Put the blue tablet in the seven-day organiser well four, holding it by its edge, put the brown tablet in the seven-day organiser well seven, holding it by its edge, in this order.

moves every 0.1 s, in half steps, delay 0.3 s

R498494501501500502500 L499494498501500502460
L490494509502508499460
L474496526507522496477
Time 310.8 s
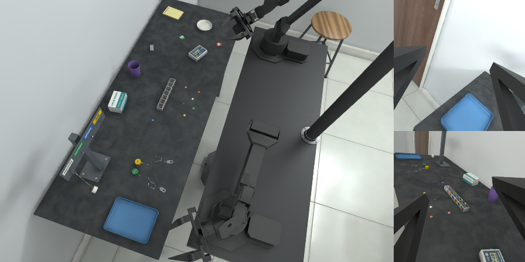C563 R545709486417508444446461574066 L491700258406508466465485593066

L459494546509538494500
L450492561508546492500
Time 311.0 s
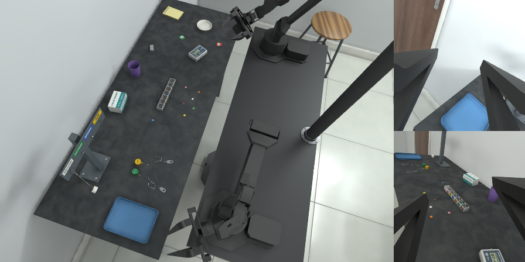C563 R545709486417508444446461574066 L491700258406508466465485593030

L450488576504552491500
L451488586502554491500
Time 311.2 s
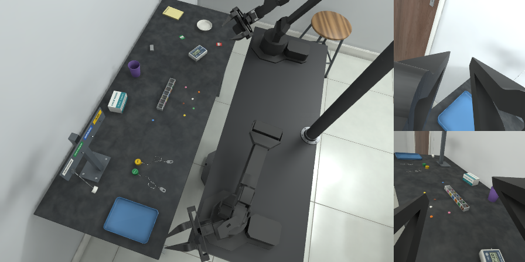C563 R545709486418508444446461574066 L489700261404511474473483595022

L454486589500554492500
L459486592498552492500
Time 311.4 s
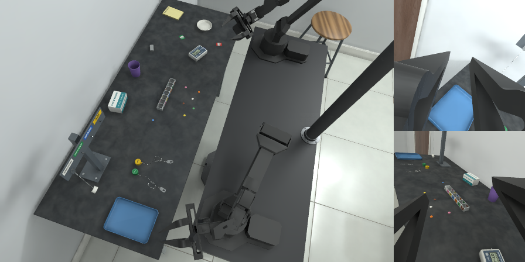C563 R545709486418508444446461574066 L485700267402513488485482597022

L463484593497552490500
L468486596495552491500
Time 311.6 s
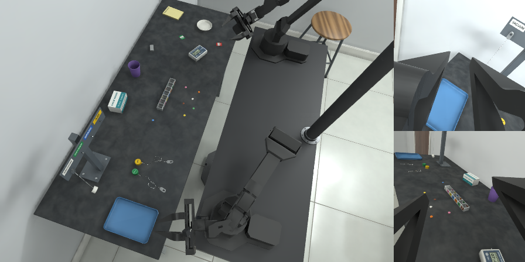C563 R545709486418508444446461574066 L481699274401516502499482598022

L471486599495552491500
L475488600495552491500
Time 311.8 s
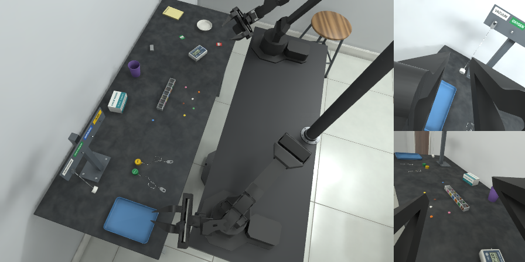C563 R545709486418508444446461574066 L479699281403518516513482598022

L478490603495552491500
L482492602493552489500
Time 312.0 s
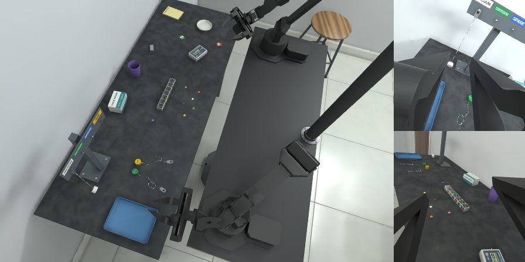C563 R545709486418508444446461574066 L477698289407521529526483595022

L485494606493552489500
L490494608491552490500
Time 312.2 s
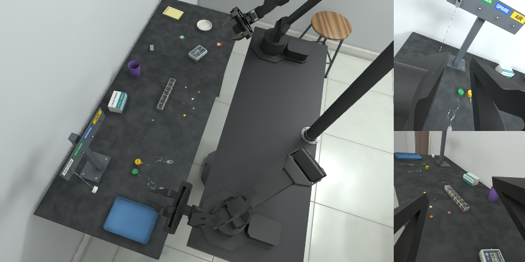C563 R545709486418508444446461574066 L476698295411523539535483592022

L493496612490552492500
L494500614490550492500
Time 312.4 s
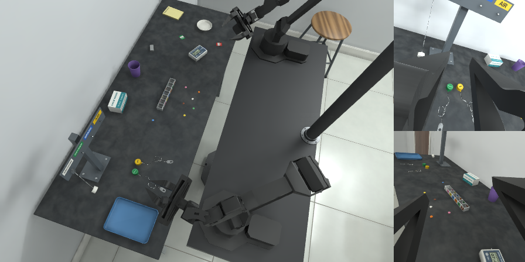C563 R545709486418508444446461574066 L475698305420528553550484585022

L497504617488550493500
L498508623486550494500
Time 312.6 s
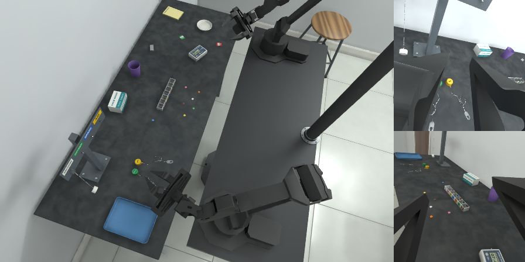C563 R545709486418508444446461574066 L474698312427531561559484579022

L501512626486550494500
L504514628484550496500
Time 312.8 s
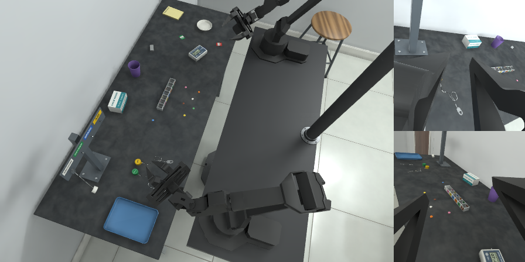C563 R545709486418508444446461574066 L474699320436534569569485571022

L506520629482550496500
L507528631481548499500
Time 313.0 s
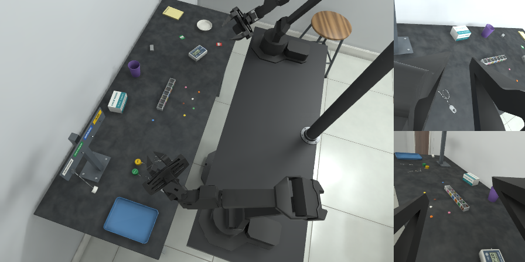C563 R545709486418508444446461574066 L475701332450540577579486559022

L505538633479546499500
L502548636480544501500
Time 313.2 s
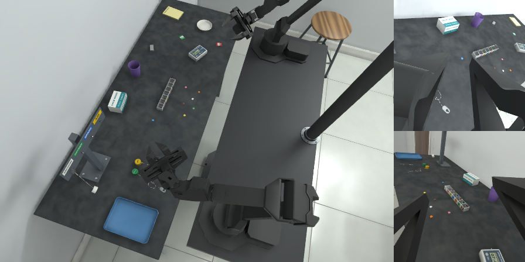C563 R545709486418508444446461574066 L475702339458543580585486551022

L500558637478542504500
L499568633479540506500
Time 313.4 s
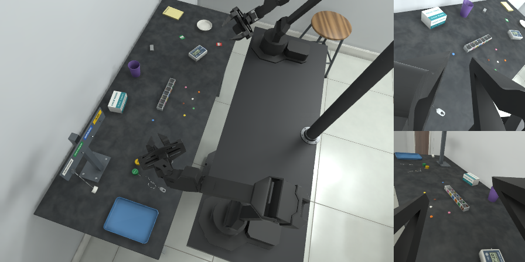C563 R545709486418508444446461574066 L476705349470548582591488540022

L495576628479534508500
L489582621479530508500
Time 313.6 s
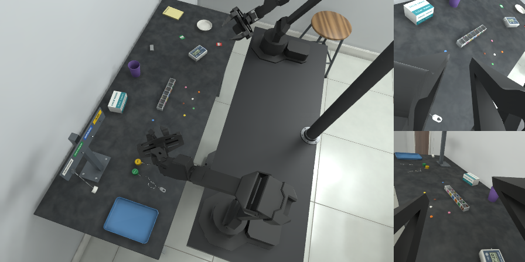C563 R545709486418508444446461574066 L477711362482554582596490528022

L481590611479524508500
L472594601482520509500
